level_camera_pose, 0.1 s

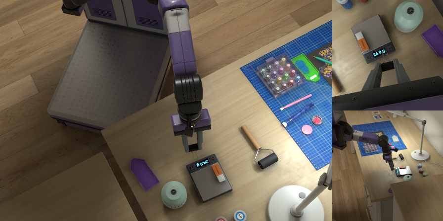R 10 1251 474, 4 96 -27, -98 -1 -18, 31. Camera 1330, -5 90 43, 100 6 0
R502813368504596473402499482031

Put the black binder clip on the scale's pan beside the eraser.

R506814357504596473401500484023
